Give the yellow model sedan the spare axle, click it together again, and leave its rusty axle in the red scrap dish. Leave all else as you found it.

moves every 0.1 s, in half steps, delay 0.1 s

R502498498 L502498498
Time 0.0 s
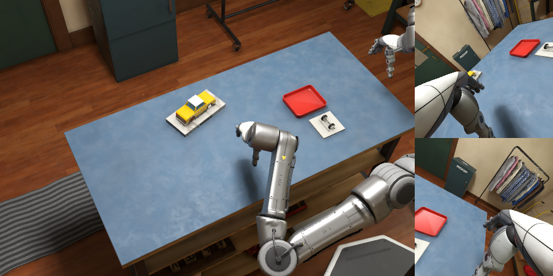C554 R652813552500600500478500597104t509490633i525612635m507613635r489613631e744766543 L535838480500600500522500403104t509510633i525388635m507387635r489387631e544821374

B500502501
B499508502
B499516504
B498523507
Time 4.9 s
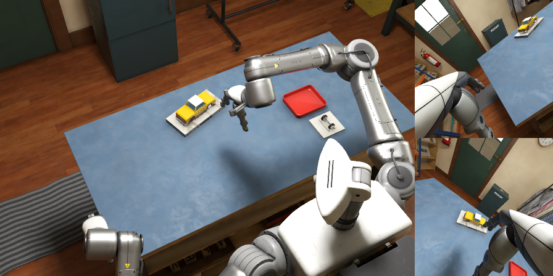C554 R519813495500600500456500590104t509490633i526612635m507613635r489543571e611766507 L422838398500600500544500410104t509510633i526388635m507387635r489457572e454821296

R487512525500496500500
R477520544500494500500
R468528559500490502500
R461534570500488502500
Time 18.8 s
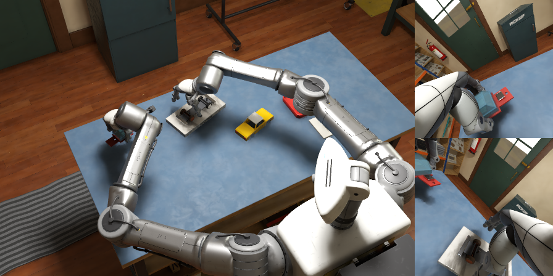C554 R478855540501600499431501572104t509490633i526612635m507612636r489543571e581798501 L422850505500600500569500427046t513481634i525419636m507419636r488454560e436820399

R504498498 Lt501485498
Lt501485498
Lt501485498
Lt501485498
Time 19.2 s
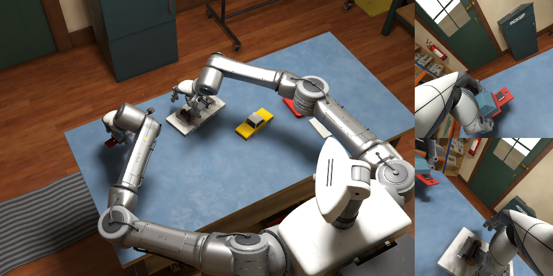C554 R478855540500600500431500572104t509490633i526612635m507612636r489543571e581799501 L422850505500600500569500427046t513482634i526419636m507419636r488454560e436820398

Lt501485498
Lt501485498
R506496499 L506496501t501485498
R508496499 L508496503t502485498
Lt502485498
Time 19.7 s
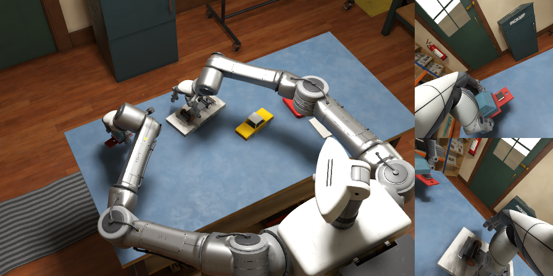C554 R478855540500600500431499572104t509490633i526612635m507612636r489543571e582798501 L422850505500600500569500427046t513482634i526419636m507419636r488454560e436820399

L504496498
hold
hold
R504510498t501505501i500496501m500498500
R504522500500502500500t501509501i500492501m500494500
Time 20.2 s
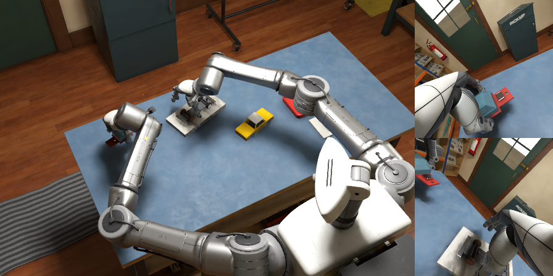C554 R479855540500600500431499572104t509490633i526612635m507612636r489543571e582799501 L422850505500600500569500427046t513482634i526419636m507419636r488454560e436820399

R504532500t502511501i500489501m500491500
R502534498t502511500i500489500m500490500
R502530496t502511500i500490500m500489500
R502522496t502511500i500491499m500489500
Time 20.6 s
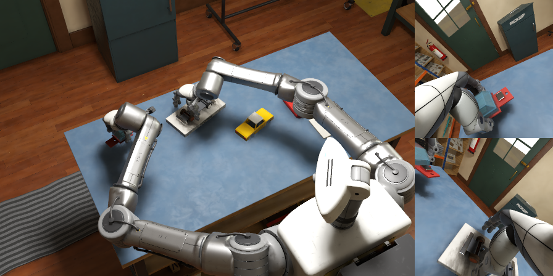C554 R479863540500600500432500573078t511505634i526597636m507600636r489543571e581803500 L422850505500600500569500427046t513482634i526419636m507419636r488454560e436820399

R504514498t502511500i500490499m500489499
R504506498t502511500i500490500m500489500
Rt502510500i500490500m500489500
Rt500499500i500489500m500489500
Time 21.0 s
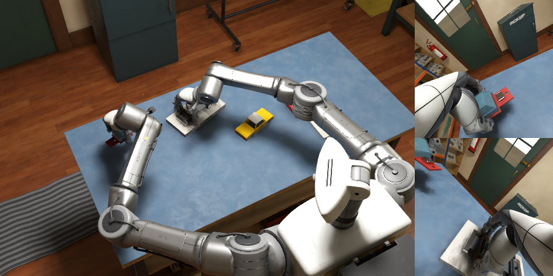C554 R479865540500600500432500573054t513516634i526586636m506586635r489543571e581804500 L422850505500600500569500427046t513482634i526419636m507419636r488454560e436820399

Rt499496500i499500500m500489500
R502498498t500505499i499498499m500499499
Rt501516498i499498499m500499498r500501497
Rt502522497i500492499m500497498r500500497
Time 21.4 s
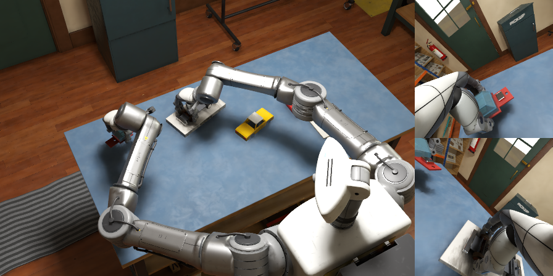C554 R479866540500600500432500573053t513514634i525583635m507583636r489543571e581804500 L422850505500600500569500427046t513482634i526419636m507419636r488454560e436820399

Rt501518498m500494499r500500497
R504494498t501518498i499489499m500491499r500500497
R504476498t501517498r500500497
R504456498t501517498r500500497
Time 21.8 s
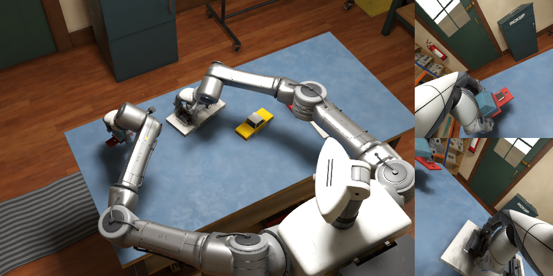C554 R479865540500600500432500573051t513517634i526584635m507584635r489544567e581803500 L422850505500600500569500427046t513482634i526419636m507419636r488454560e436820399

R512442499t501518497i499490499r500501497
R526440503t502518497r500501497e519480512
R555450510t502519497r500501497e546486523 Le501498506
R581470514498502500500t502518497e573494532
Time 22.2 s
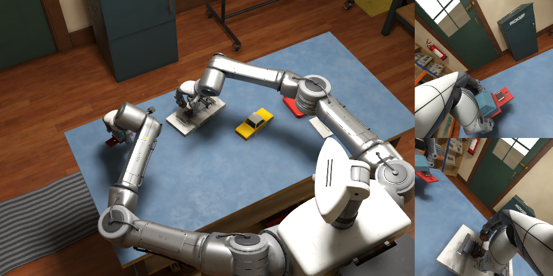C554 R482853540499600501431499573051t513517634i525583636m507584636r489544563e588798504 L422850505500600500569500427046t513482634i526419636m507419636r488454560e436820399

R599484518498504500500t502518497r500501498
R605496517498504498500t502518497
R605504517498504498500t502518497r500502499
R605502519498504500500t502518497
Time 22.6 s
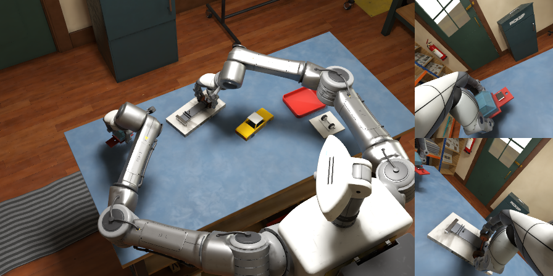C554 R503850544500600501434499575051t513517634i525584636m507584636r489545561e610796511 L423850505500600500569500427046t513482634i526419636m507419636r488454560e436819399

R607500519498504500500t502518497
R607502519498504498500t502518497
R607502519498504498500t502518497
R607502519498504498500t502518497
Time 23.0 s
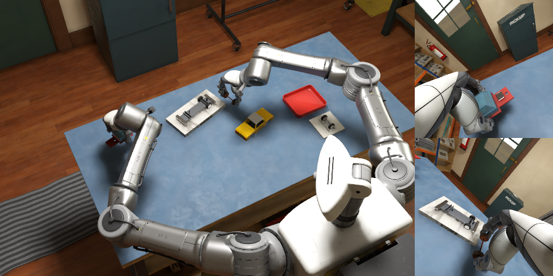C554 R525851549500600501436499577051t513517634i525584636m507584636r489547560e631795513 L422850505500600500569500427046t513482634i526419636m507419636r488454560e436819399

R605500519498504500500t502518497
R605502519498504500500t502518497
R605502519500504500500t502518497
R605500519500504498500t502518497
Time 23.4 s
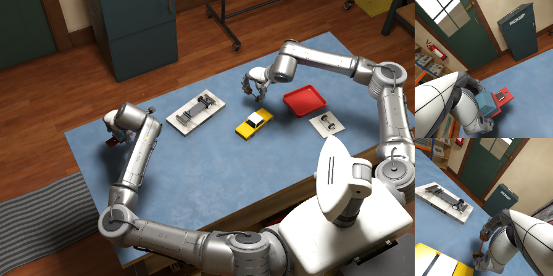C554 R548851553499600501438499578051t513517634i525584636m507584636r489547560e651794510 L422850505500600500569500427046t513482634i526419636m507419636r488454560e436819399

R605500519498504498500
R603502518498504500500
R603502518498504500500
R603504516500504500500
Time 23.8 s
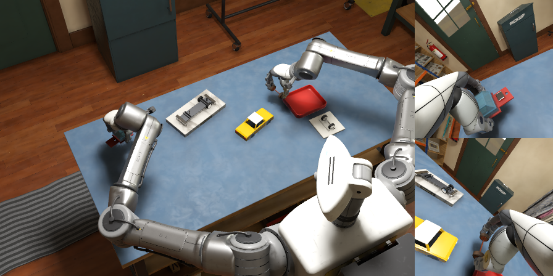C554 R573852558500600500441500581051t513517634i525584636m507584636r489547560e669792503 L423850505500600500569500427046t513482634i526419636m507419636r488454560e436819399

R595512516500504500500
R583520514
R557528510
R532532505
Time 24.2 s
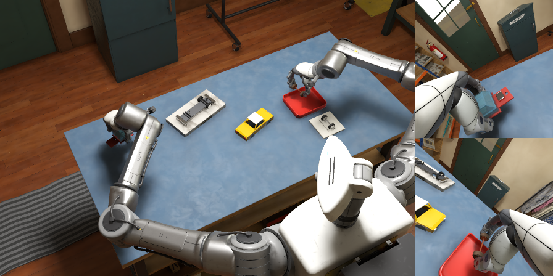C554 R591856561500600500442500582051t513517634i525584636m507584636r489547560e680792497 L423850505500600500569500427046t513482634i526419636m507419636r488454560e436819399

R512520501
hold
R498498496
hold
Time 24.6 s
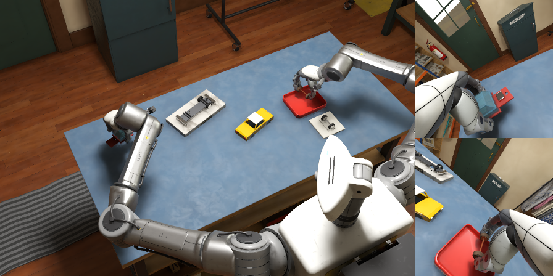C554 R592859561500600500442500582051t513517634i525584636m507584636r489547560e681793496 L423850505500600500569500427046t513482634i526419636m507419636r488454560e436819399

hold
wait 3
R496498498
hold
hold
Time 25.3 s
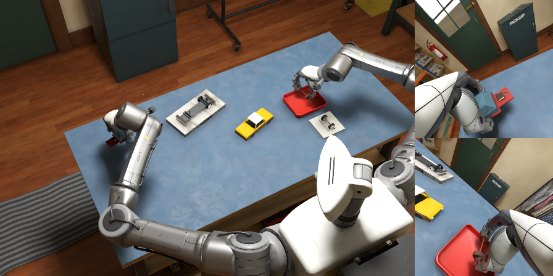C554 R592859561500600500442500582051t513517634i525584636m507584636r489547560e681794497 L423850505500600500569500427046t513482634i526419636m507419636r488454560e436819399

hold
R507514491e502516498
R514532485
R511540487
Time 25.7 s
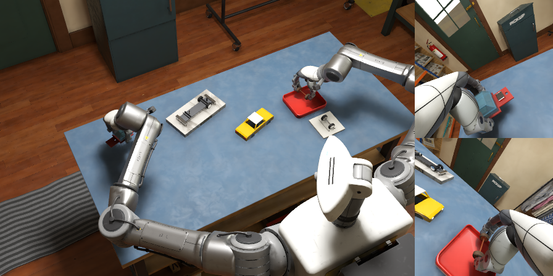C554 R593862560500600500442500582051t513517634i525584636m507584636r489547560e682796496 L423850505500600500569500427046t513482634i526419636m507419636r488454560e436820399

R505534494
R500528496
R500518498
hold
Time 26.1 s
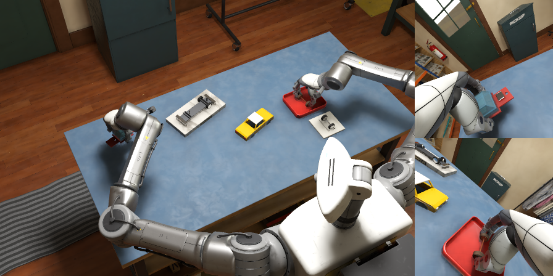C554 R594869559500600500442500582051t513517634i525584636m507584636r489547560e682798496 L423850505500600500569500427046t513482634i526419636m507419636r488454560e436820399

hold
Rt502514498i499493499m500494498 Lt504485498m499509498
Rt501505500i500497500m500498500
R500498498t500499500i500501500m500501500
R500496498
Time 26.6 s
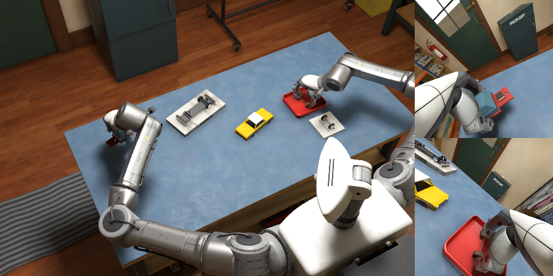C554 R594870559500600500442500582053t513516634i526584636m507585636r489547560e682798496 L423850505500600500569500427046t513482634i526419636m506419636r488454560e436820399

Rt500499500i500501500m500501500
R500492498i500501500m500501500
R500476498t500497500i500503500m500503500
R500458496t499494500i500506500m500507500r500499503
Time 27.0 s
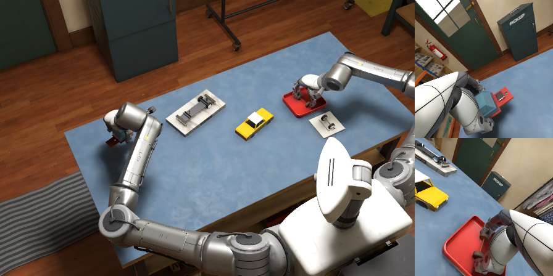C554 R594868559500600500442500582056t513514634i526586636m507586636r489547560e682798496 L423850505500600500569500427046t513482634i526419636m506419636r488454560e436820399

R505444490t499492500i500509500m500509500r500497506
R510436479500502500500t499491500i500511500m500510500r500497507
R526444458500506500500t498490500i500511500m500510500r500498507
R538460440500510500500t498489500i500511500m500511500
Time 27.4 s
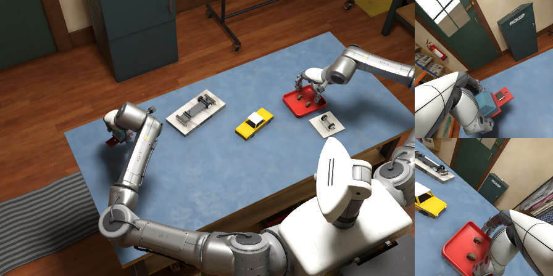C554 R597856555500600500444499583078t511504634i526598636m507598636r489544568e687791492 L423850505500600500569500427046t513482634i526419636m506419636r488454560e436820399

R548476426500514500500t498489500i500510500m500511500r500500503
R550490421498514500500t498490499i500511499m500511500r500500502
R548502422498514498500i500507499
R543512430498512498500
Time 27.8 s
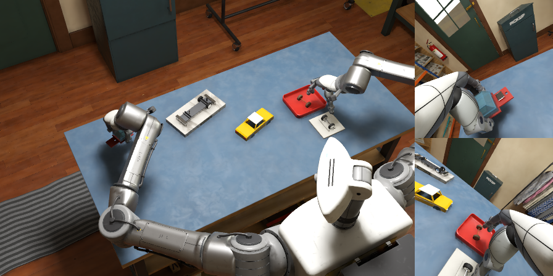C554 R608853537500600501454499589104t509490633i526613635m507612636r489543571e697783482 L423850505500600500569500427046t513482634i526419636m506419636r488454560e436820399

R529520451
R517526472498502500500
R507518487
hold
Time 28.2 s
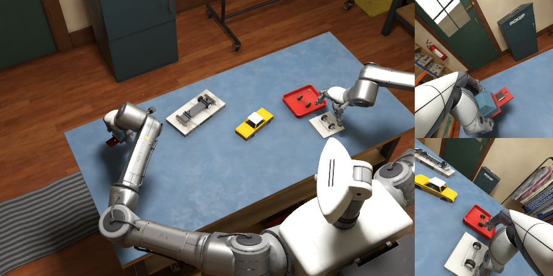C554 R611858532500600501456499590104t509490633i526613635m507612636r489543571e701781478 L423850505500600500569500427046t513482634i526419636m506419636r488454560e436820399

hold
hold
hold
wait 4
R502512498t501506501i500496501m500497500
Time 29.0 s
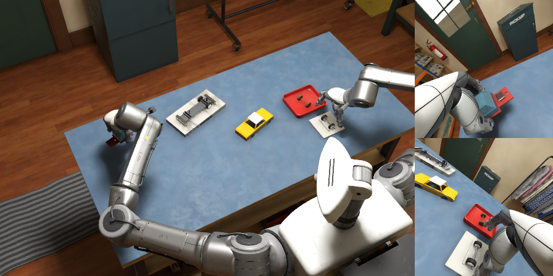C554 R611858532500600500456500590104t509490633i526613635m507612636r489543571e701781478 L423850505500600500569500427046t513482634i526419636m506419636r488454560e436820399

R504524498500498500500t501509501i500493501m500494500
R506534499t502511500i500490500m500490499
R506536499t502511500i500490500m500489500
R502530498t502510500i500490500m500489500
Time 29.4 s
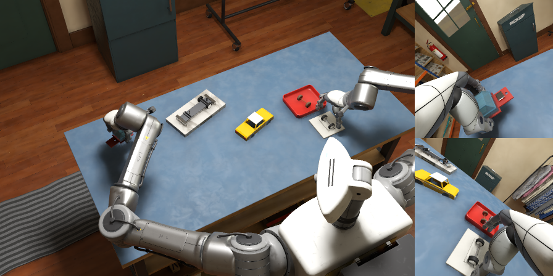C554 R612864532500600500455500589087t510500634i526603636m507604635r489543571e700784478 L423850505500600500569500427046t513482634i526419636m506419636r488454560e436820399

R502524498t502510500i500490500m500489500
R500516496t502510500i500489500m500489500
R500506496t502511500i500490500m500489500
Rt502510500i500490500m500489500
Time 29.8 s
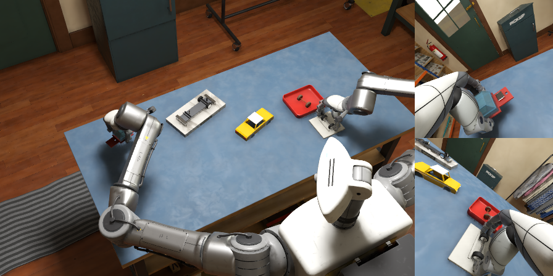C554 R613869532500600500455500589058t513514634i526589636m507589636r489543571e700786479 L423850505500600500569500427046t513482634i526419636m506419636r488454560e436820399

R500500498t502509501i500490500m500489500
Rt500499500i500499500m500499500
Rt500506499i500498499m500498499r500500499
Rt501514498i499496499m499496498r500500497
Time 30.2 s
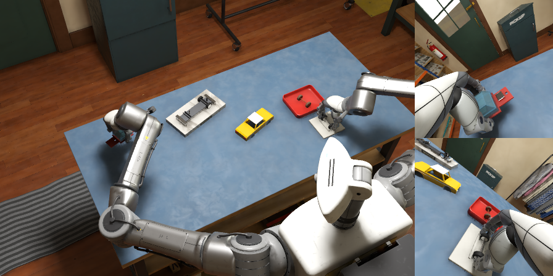C554 R612869532500600500455500589054t513515634i526585636m507585636r489543571e700786479 L423850505500600500569500427046t513482634i526419636m506419636r488454560e436820399

Rt501518497i499493499m499493498
Rt501517497r500500497
R500494498t501518497i499490499m500490498r500500497
R500476498t501517497r500500497
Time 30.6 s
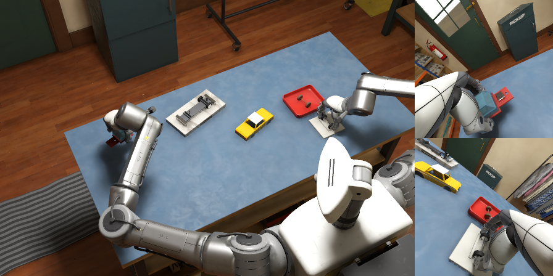C554 R613869532500600500455500589051t513518634i525585635m506585635r489543568e700786479 L423850505500600500569500427046t513482634i526419636m506419636r488454560e436820399

R498454498t501517498r500500497
R484434498t501518497r500501497
R466426501t501518497r500501497
R438440502500496500500t501519497m500491498r500501497e466498537
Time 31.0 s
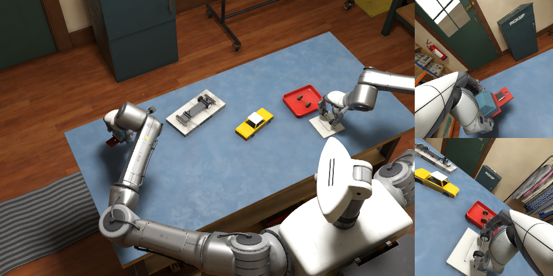C554 R610858532500600500455500589051t513517634i525584635m507584635r489544564e699782479 L423850505500600500569500427046t513482634i526419636m506419636r488454560e436820399

R413460503500494500500t501519497e442518560
R399480504500494500500t501518497r500501498
R393492503500492500500t501518497
R393496503500492500500t501518497r500502499
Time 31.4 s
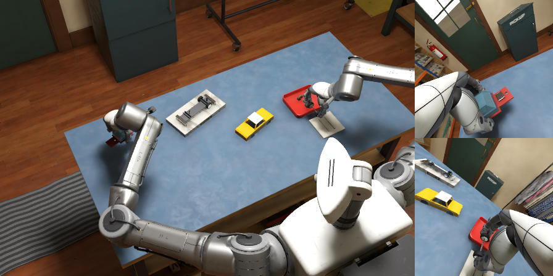C554 R588851533500600500450500587051t513517634i525584635m507584635r489545561e686787493 L423850505500600500569500427046t513482634i526419636m506419636r488454560e436820399

R393496503502494500500t501519497
R393498503502492500500t501519497
R393498503502492500500t501518497
R395498503502494502500t501518497
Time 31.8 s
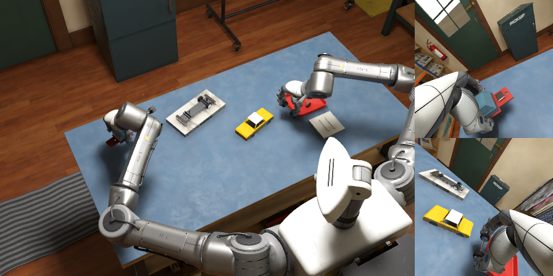C554 R567851535501600500446501584051t513517634i525584635m507584635r489547560e665794505 L423850505500600500569500427046t513482634i526419636m506419636r488454560e436820399

R393498503502492502500t501518497
R395498503502492500500t501519497i500492499
R395496503502494502500t501519497
R395496503502494502500t501518497
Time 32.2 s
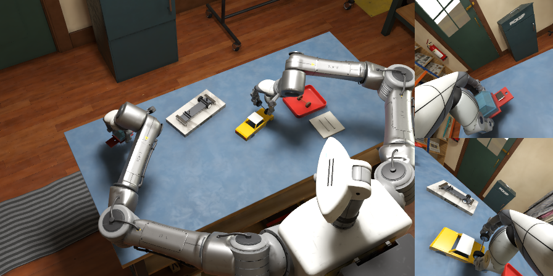C554 R544851536501600500442501581051t513517634i526584635m507584635r489547560e643797511 L422850505500600500569500427046t513482634i526419636m506419636r488454560e436820399

R395498505502492502500t501518497
R395498505502492502500t501518497
R395498505502492502500t501519497
R395496505502494502500t501519497
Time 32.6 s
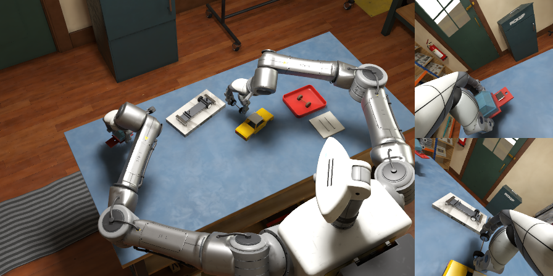C554 R520851537501600500437501578051t513517634i526584635m507584635r489547560e621798512 L422850505500600500569500427046t513482634i526419636m506419636r488454560e436820399

R395496505502494502500t501518497
R397498506502492502500t501518497
R399500506502492502500t501518497
R403506506t501519497
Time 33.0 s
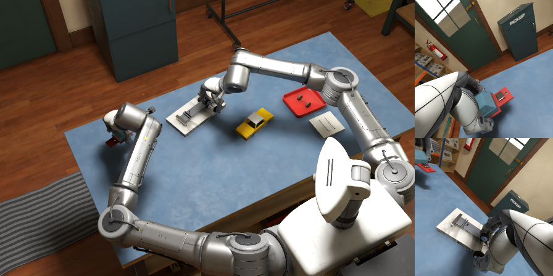C554 R497851539501600499433502574051t513517634i526584635m507584635r489547560e597799508 L422850505500600500569500427046t513482634i526419636m506419636r488454560e436820399

R413514505504496504500t501519497
R439522504t501519497
R468528503t501518497
R490518503502500502500t501518497
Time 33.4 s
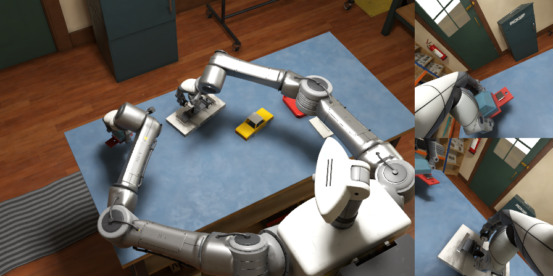C554 R479856540501600500431501572051t513517634i526584635m507584635r489547560e582801501 L422850505500600500569500427046t513482634i526419636m506419636r488454560e436820399

Rt501519497
Rt501519497
R504498498t501519497
Rt501519497
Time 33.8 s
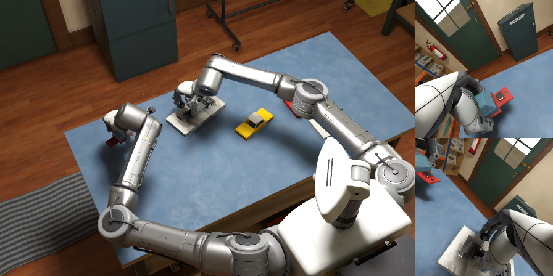C554 R478856540500600500431500572051t513517634i526584635m507584635r489547560e581802500 L422850505500600500569500427046t513482634i526419636m506419636r488454560e436820399

Rt501519497
Rt501519497
Rt501519497
Rt501519497i499491499
Rt501519497
Rt501519497
R506496499t501519497
Rt501519497
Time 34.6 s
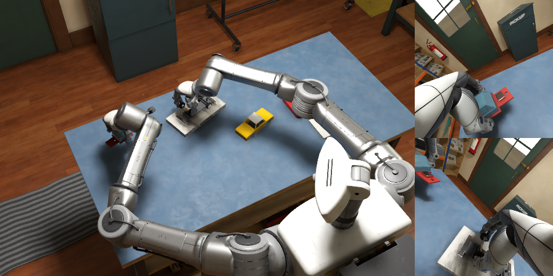C554 R479856540500600500431500572051t513517634i526584635m507584635r489547560e582802501 L422850505500600500569500427046t513482634i526419636m506419636r488454560e436820399

Rt501519497
R504498498t501519497
Rt501519497
R504506498t501519497
R504520496500502500500t501519497
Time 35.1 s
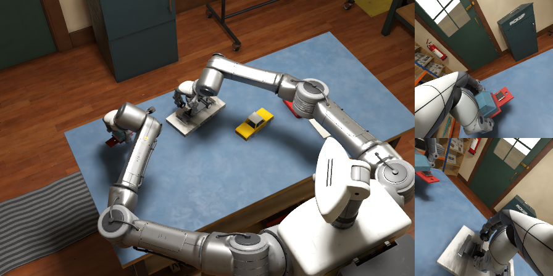C554 R479857540500600500431500572051t513517634i526584635m507584635r489547560e582802501 L422850505500600500569500427046t513482634i526419636m506419636r488454560e436820399

R504528496500504500500t501519497
R504526496t501519497
R504520498t501519497
R504514498t501519497
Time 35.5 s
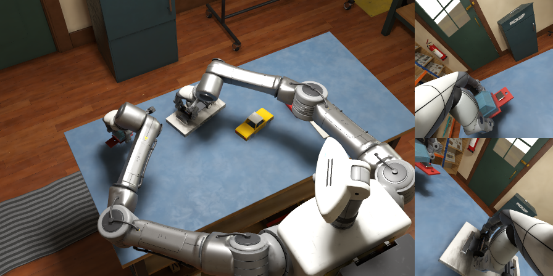C554 R479863540500600500432500574051t513517634i526584635m507584635r489547560e581805500 L422850505500600500569500427046t513482634i526419636m506419636r488454560e436820399

R504512498t501519497
R504512498t502519497
R504508498t502519497
Rt502519497
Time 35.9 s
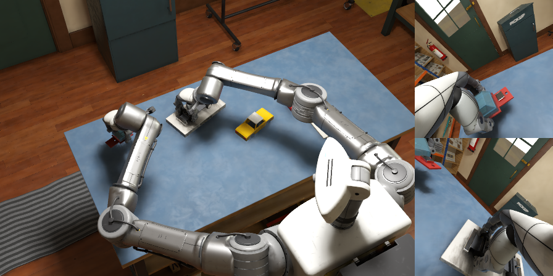C554 R479866540500600500432500574051t513517634i526584635m507584635r489547560e581806500 L422850505500600500569500427046t513482634i526419636m506419636r488454560e436820399

Rt502518497
Rt502519497
Rt502519497
Rt501509499i499496499m500496499
Rt500499500i500499500m500499500
R504498500i500501500m500501500
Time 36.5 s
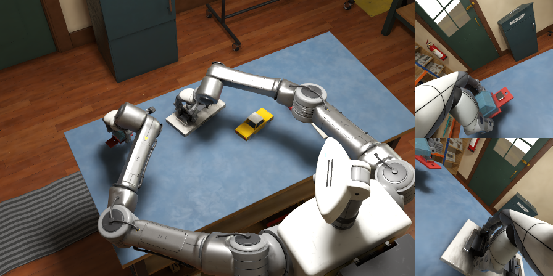C554 R479866540500600500432500573052t513516634i526584635m508585635r489547560e581806500 L422850505500600500569500427046t513482634i526419636m506419636r488454560e436820399

R504496498
Rt500499500i500501500m500501500
R502494498i500501500m500501500
R502482498t499496500i500506500m500505500
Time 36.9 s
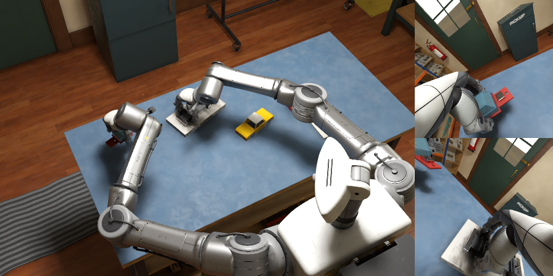C554 R479865540500600500432500574056t513514634i526586635m508586635r489547560e581806500 L422850505500600500569500427046t513482634i526419636m506419636r488454560e436820399

R502462498t499493500i500508500m500508500r500498505
R512448497t498491500i500510500m499510500r500497507 L514496505
R529442495t498490500i499510500m499511500r500497507 L530496517
R553450493t498489500i499511500m499511500r500499506 L553496534
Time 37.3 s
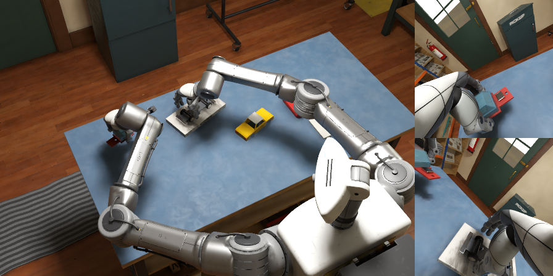C554 R481856539500600501432500574075t511505634i526597636m507597635r489544567e585801502 L425850507500600500569500427046t513482634i526419636m506419636r488454560e437820401

R581468492t498489500i499511500m500511500r500500504e581496534 L574496546
R602484490t498489499i500509500m500511500r500500503 L587494555
R610494489498498500500t499492499i500508499m500509500 L592494560
R612498487 L593494558
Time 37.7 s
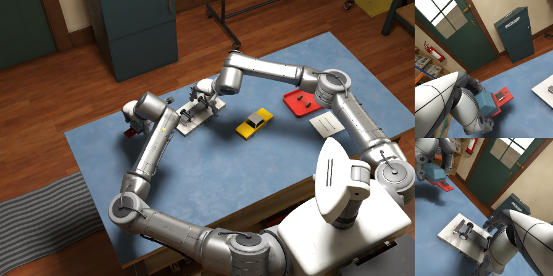C554 R501852538499600501432499573102t509492633i526610635m507610636r489543571e606799510 L442849518500600500569500427046t513482634i526419636m506419636r488454560e444822414

R610498485 L593496558502500500500e551500572
R610500485 L593496558e553494570
R610500487 L593496558e559494570
R608504489 L592496560502498502500e567494571
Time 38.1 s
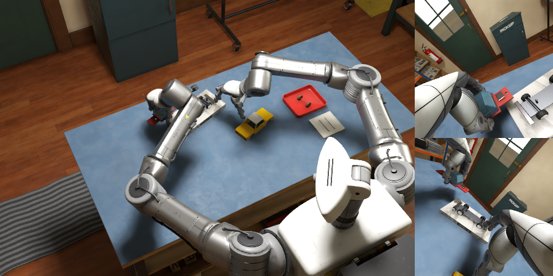C554 R525851535499600501432498573104t509490633i525612635m507613636r489543571e630798513 L462849531500600500569500427046t513482634i526419636m506419636r488454560e455821429

R602510488498498498500 L592496560e572492568
R584516488 L591504555502500500500e570490561
R555526492 L583514551e573498556
R527524495 L562526540e562506540
